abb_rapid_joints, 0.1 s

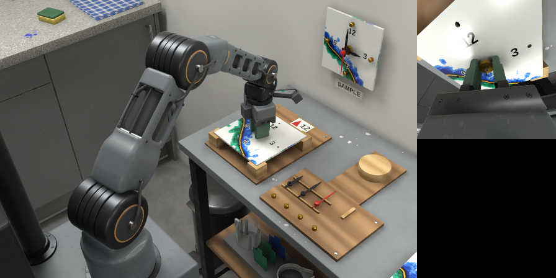R joints -13 43 84 0 53 35, 577 118 910, 0 0 -100, -37 -93 0, 24. Torso joints 503. Camera -171 -634 1747, 47 62 -63, 76 -64 -6
MoveAbsJ [-13.0,42.9,84.1,-0.4,52.8,35.1], vmax, fine, tool0;
g_MoveTo 24.0;
Set_torso [503.3];

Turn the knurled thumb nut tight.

MoveAbsJ [-12.9,42.8,84.3,-0.4,52.4,64.5], vmax, fine, tool0;
g_MoveTo 18.7;
